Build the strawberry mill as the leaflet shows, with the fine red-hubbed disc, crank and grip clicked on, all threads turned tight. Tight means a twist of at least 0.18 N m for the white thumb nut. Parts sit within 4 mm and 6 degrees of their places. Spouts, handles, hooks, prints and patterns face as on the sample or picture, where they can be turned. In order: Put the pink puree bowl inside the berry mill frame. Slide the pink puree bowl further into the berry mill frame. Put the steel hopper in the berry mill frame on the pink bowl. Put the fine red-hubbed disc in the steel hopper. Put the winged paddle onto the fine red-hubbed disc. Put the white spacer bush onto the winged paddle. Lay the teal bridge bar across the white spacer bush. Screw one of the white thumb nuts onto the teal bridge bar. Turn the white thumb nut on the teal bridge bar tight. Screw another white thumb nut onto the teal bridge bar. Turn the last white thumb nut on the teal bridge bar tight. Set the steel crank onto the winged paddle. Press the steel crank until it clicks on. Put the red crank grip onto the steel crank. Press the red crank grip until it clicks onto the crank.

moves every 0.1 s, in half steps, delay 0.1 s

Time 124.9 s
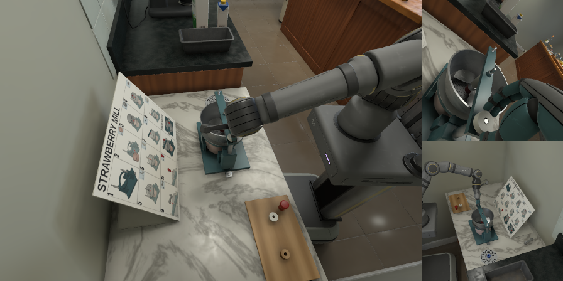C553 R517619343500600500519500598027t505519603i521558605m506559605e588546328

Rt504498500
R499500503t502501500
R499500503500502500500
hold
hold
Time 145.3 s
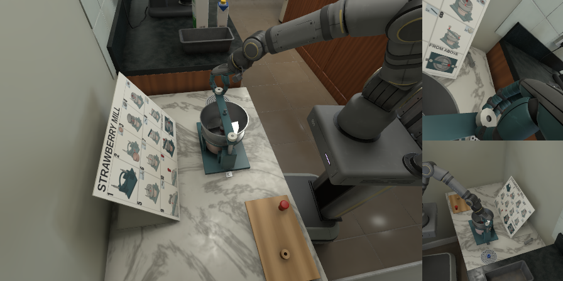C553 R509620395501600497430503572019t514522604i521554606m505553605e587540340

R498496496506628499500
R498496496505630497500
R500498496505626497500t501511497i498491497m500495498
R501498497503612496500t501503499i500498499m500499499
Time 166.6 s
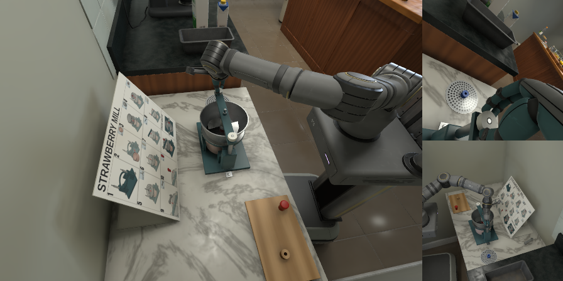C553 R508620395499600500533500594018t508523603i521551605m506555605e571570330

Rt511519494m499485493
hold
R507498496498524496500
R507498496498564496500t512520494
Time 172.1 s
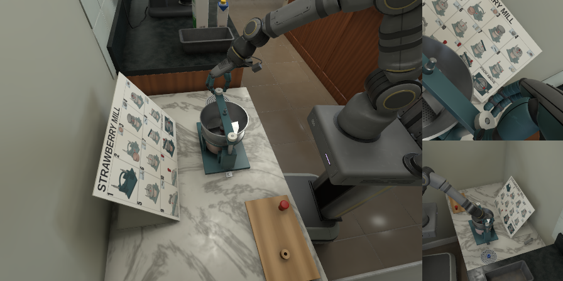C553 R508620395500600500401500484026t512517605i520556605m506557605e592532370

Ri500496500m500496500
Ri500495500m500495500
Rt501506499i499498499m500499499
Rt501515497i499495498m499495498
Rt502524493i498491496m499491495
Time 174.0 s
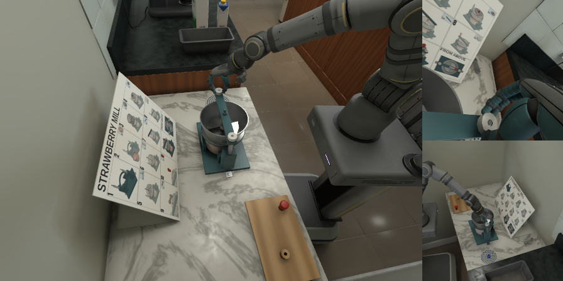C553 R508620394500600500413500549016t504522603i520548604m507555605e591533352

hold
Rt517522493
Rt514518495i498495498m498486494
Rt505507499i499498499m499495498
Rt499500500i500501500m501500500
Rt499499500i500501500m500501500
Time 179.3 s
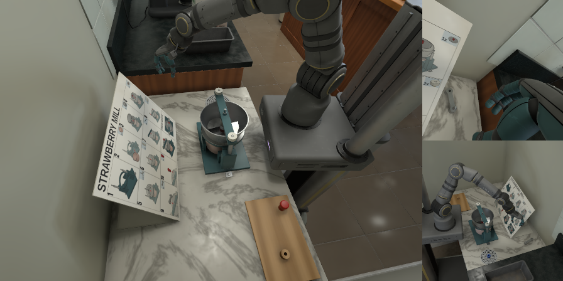C553 R461612408500600496417502555037t512514605i520564605m505564605e548533362

R464558527472536503500t500503500i500498500m500498500
R463562529470538504500t501506499i500497499m500497499
R463564529470538502500t500501500i500499500m500499500
R463566529470538502500t500503500i500499500m500499500
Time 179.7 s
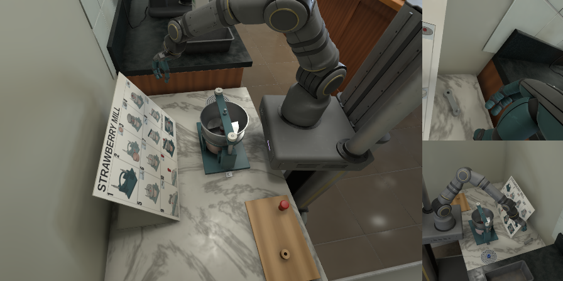C553 R455622412496598481429511570029t513519604i520561605m505561605e538539364

R463566529470538502500t500508499i499497500m500497500
R463566529470540504500t500501500i500499500m500499500
R463564529470538504500t500506499i500496500m500496500
R461566524472536503500t500496501i500500501m500500501
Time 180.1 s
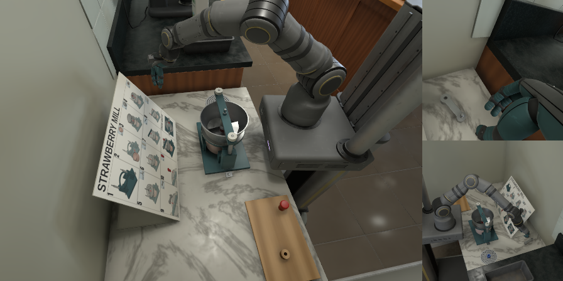C553 R448634417488593464449525582023t513523604i520559605m505559605e526551370

R459566516477532503500
R455568504483524502500i500501500m500501500
R453568490487518502500
R452566479
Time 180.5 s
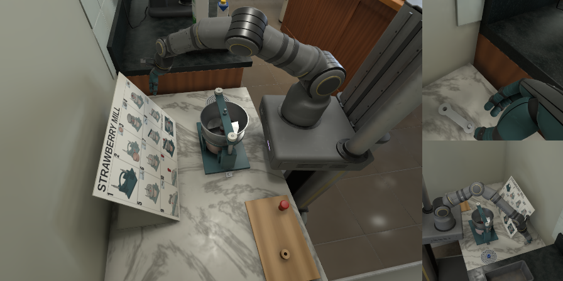C553 R441645418482588456462535585026t513520605i520559605m505559605e519563375

R454562471
R463554471
R473546473
R481532480
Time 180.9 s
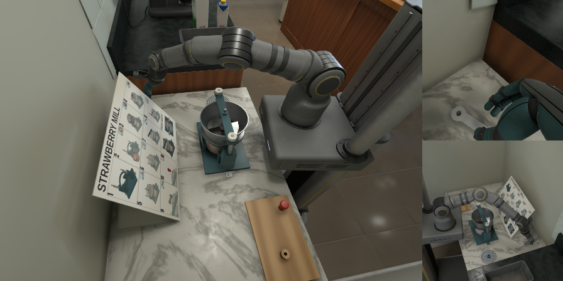C553 R434654414481587455463536586027t513520605i520559605m505559605e516571375

R489522487
R495512494
hold
hold
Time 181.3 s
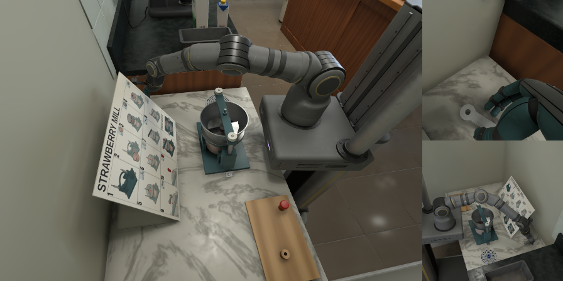C553 R432658411481587455463536586027t513520605i520559605m505559605e515575375

hold
R503506501t500501500i500499500m500499500
R504512503500502500500
R504522503
R501526502t500504500i500498500m500498500
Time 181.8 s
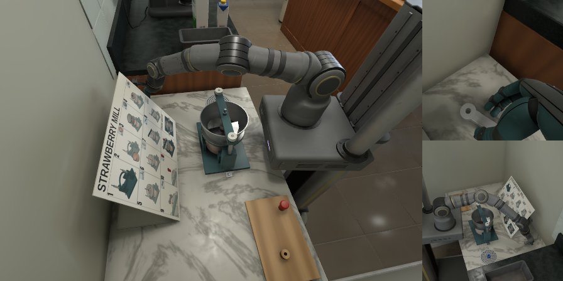C553 R433659411480587455464536586025t513520605i520558605m505558605e515576375

R500526500t500506500i500495500m500496500
R500520500500502500500m500495500
R500512500t500505500i500495500m500495500
R500506500500500500500t500505500i500495500m500501500
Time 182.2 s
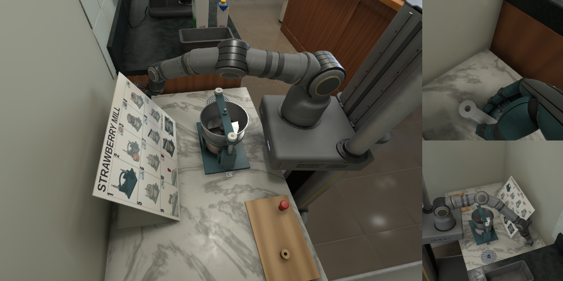C553 R433663412480587455464536586016t513526605i520554605m505554605e515578375

Rt500500499i500495500m500502500
Rt500503499i500499500m500499500
Rt500509497i499497498m500496499
Rt501516495i499495497m500494498
Rt501519494i499493498m500493498
Ri499493498
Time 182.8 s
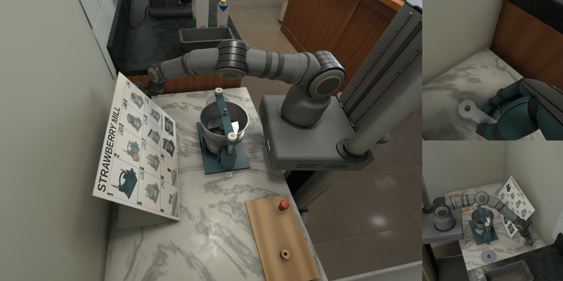C553 R433663411480587455464536586011t514527604i520551605m506553605e515579375

R501500502
R501496502t501516494m499493497
R503486505t500515495
R506468513t500509497i499496498m499496498e505480493
R513448518t500503499i500499500m500499500
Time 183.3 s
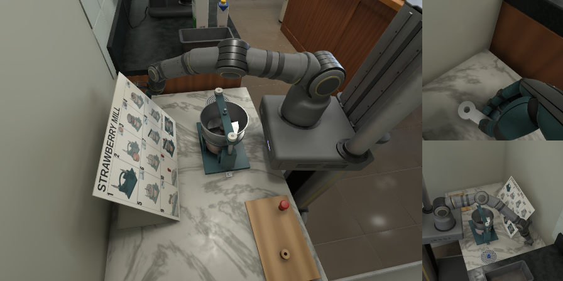C553 R433662412480587455464536586006t513532603i520549605m505551604e515578375

R521424523500498500500t500505499i500499500m500498500
R529406526498494501500t501506498m500497499
R533392526500488500500t501507498i500497499m500496498
R536382522500480500500t501509497i499495499m500495498
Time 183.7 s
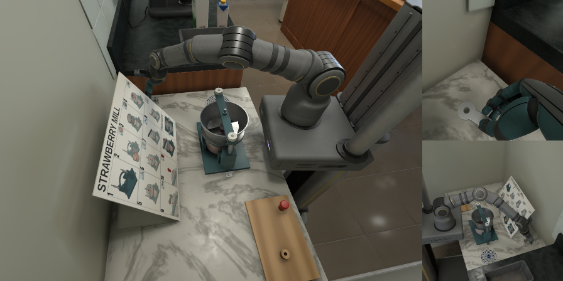C553 R436650416481587455462536585006t513532604i520550605m505552605e517570375

R537376515500474500500t501510497m500495498
R535376512500472500500t501511496i499495498m500494498
R534382510500474500500t501512496i499494498
R529402508500478500500t501514495m499493498
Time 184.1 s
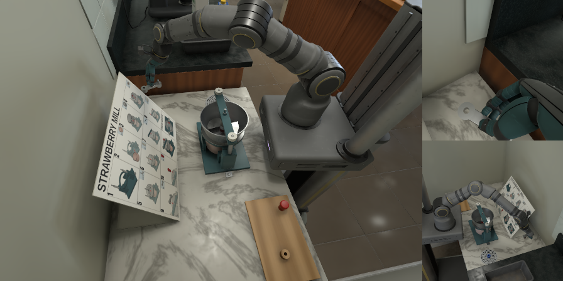C553 R443627418487587453449535579005t513532604i519548605m506551605e524553377

R521426505499482498500i499494498m499493497
R513454504499488498500t502515494m499492497e512484501
hold
hold
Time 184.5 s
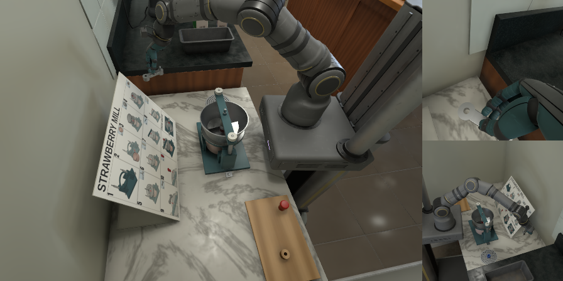C553 R446618419492587452443536574005t513532604i519548605m505551605e527549378

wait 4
R499500498
hold
hold
hold
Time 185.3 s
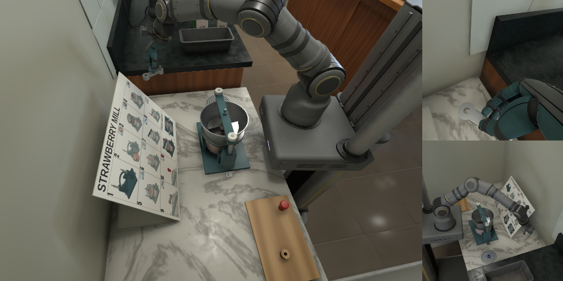C553 R446617419492587452443536574005t513532604i519548605m505551605e527549377

B499500500
B493499500
B481497500
R505496502 B466495500
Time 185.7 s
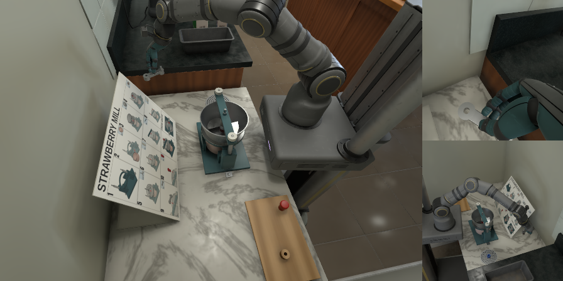C553 R447618419492587452443536574005t513532604i519548605m505551605e528549377

B454494500
B446493501
B440491501
B438491500
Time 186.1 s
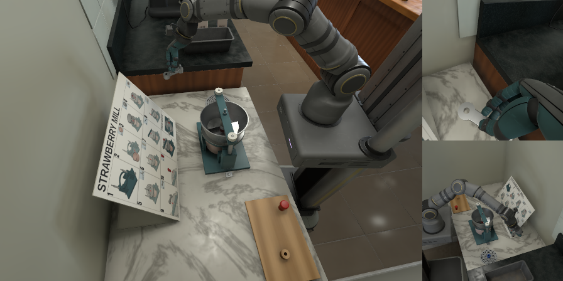C553 R468617422492587452443536574005t513532604i519548605m505551605e546549380

B440491500
B445492501
B453493501
B464495500
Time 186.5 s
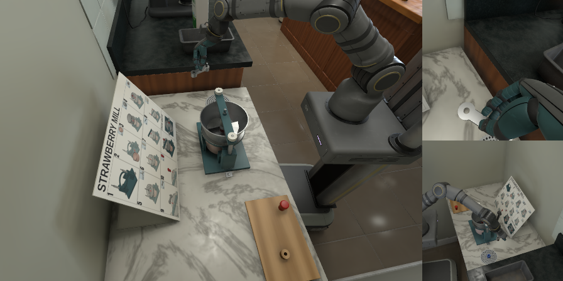C553 R493617425492587452443536574005t513532604i519548605m505551605e572549383

B478497500
hold
hold
hold
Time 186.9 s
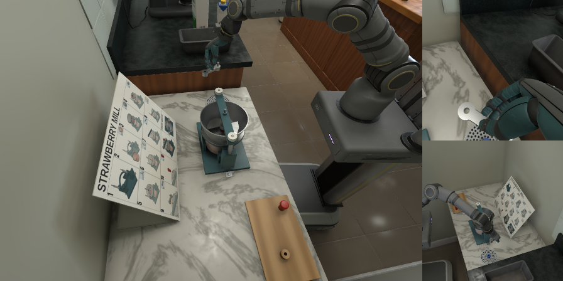C553 R501618426492587452443536574005t513532604i519548605m505551605e582549385

hold
hold
hold
hold
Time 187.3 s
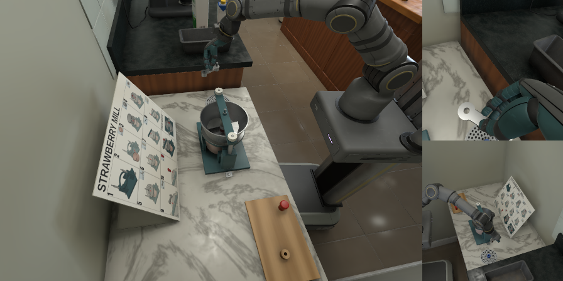C553 R501617426492587452443536574005t513532604i519548605m505551605e582549385

R501490493499496498500
R504480480501490497500
R506462463502478495500
R509448446503468492500
R509438433502462490500
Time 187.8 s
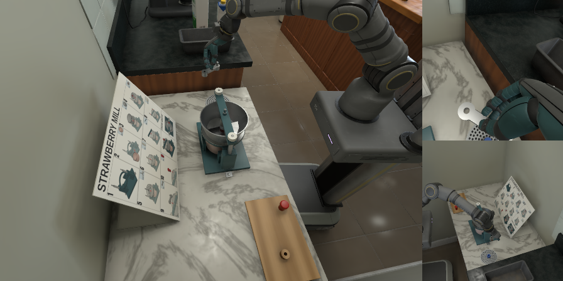C553 R501615423496587452440536571005t513532604i519548605m505551605e583547384

R510432426504458489500
R512432420504456489500
R512432420505454488500
R514434420505454488500
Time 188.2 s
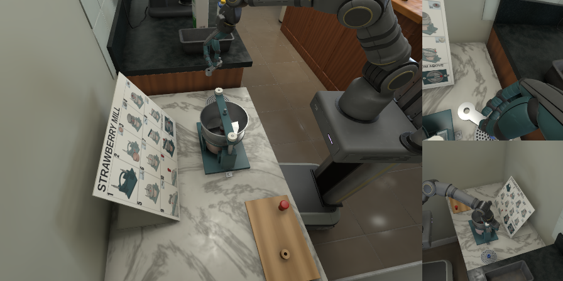C553 R504603410514588455426539554005t513532604i519548605m505551605e587543380

R512436420506454490500
R514440420506454490500
R513444418506454490500
R513452418506454490500
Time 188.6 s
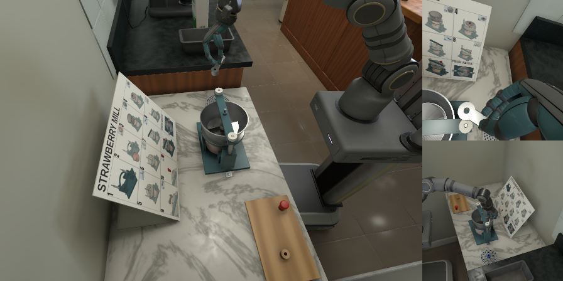C553 R506594398528589463417542537005t513532604i519548605m505551605e589541379

R514464420507454492500
R513492418507454492500
R512520420508456494500
R512550429508460494500e502506463
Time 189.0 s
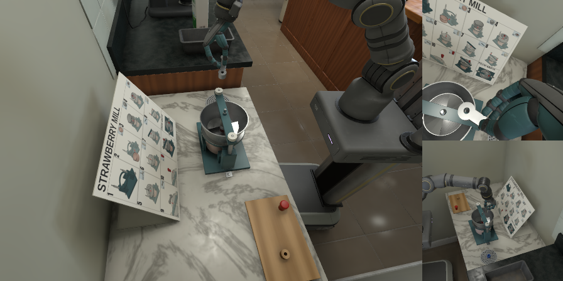C553 R509588385540588476412545516005t513532604i519548605m505551605e589541376

R510566444506468495500
R508562462504478498500
R504548480502488499500
R501528493
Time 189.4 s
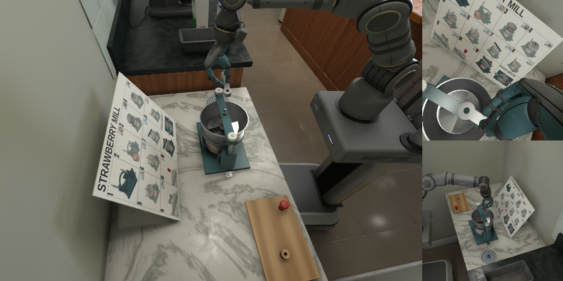C553 R511597375547588489412547500005t513532604i519548605m505551605e589542370

Rt501513495m500494497
Rt501510497i500496499m500495498
R501500502
Rt501512496i499495499m500494498
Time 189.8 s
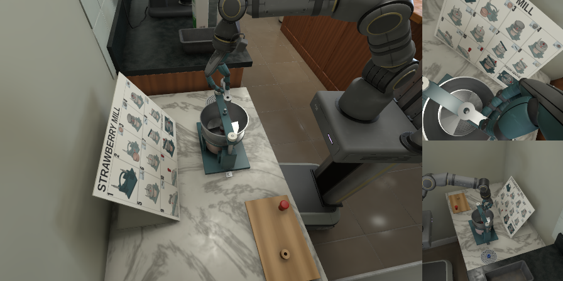C553 R511600374547588490412547498005t513532604i520548605m505551605e589542369

R501498502t501514495i499494498
R499502503497500499500t501515494m500493497
R498508505492500497500t501516494i499493497m500492497
R496520511484500495500
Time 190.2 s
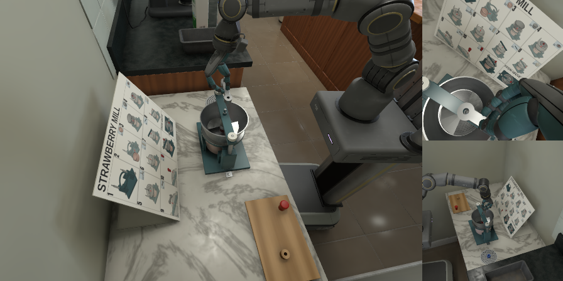C553 R511601374547588490412547498005t513532604i520547605m505551605e589542370

R496530515478500491500
R495538516473500491500
R495542516475500490500
R496538513479500495500
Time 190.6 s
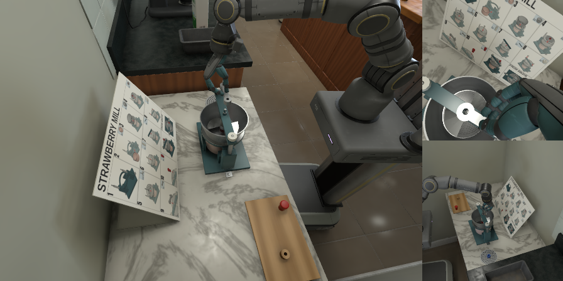C553 R510606375551583479414551492004t513531604i520547605m506550605e585546375

R497530508487500497500
R499518503
hold
hold
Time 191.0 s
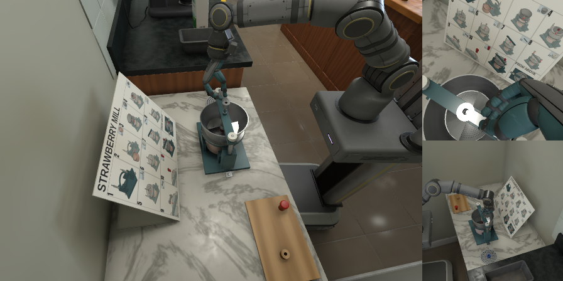C553 R510611376553580473415552488004t513531604i520547605m506550605e583548376

R501500502
hold
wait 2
R498502501502500499500
R496504502504502498500
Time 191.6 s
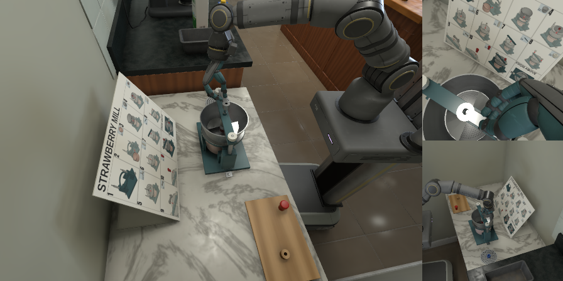C553 R510611376553581473415552488004t513531604i520547605m506550605e583548376

R496510502505502497500
R498514501
R498516501
R500516500
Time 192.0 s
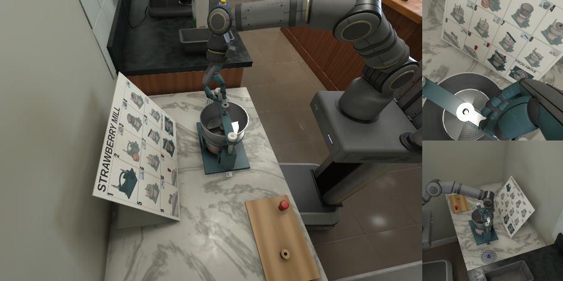C553 R510613376554581475416553490004t513531604i520547605m506550605e582549376

hold
hold
hold
hold
R499502503
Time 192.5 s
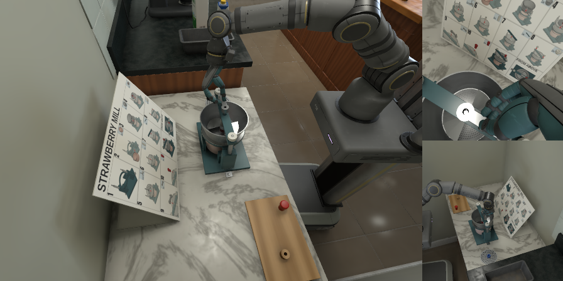C553 R510615376554581475416553490004t513531604i520547605m506550605e582550376

R499506503
R499510503
R500512500
Rt501509496i499499499m499497498
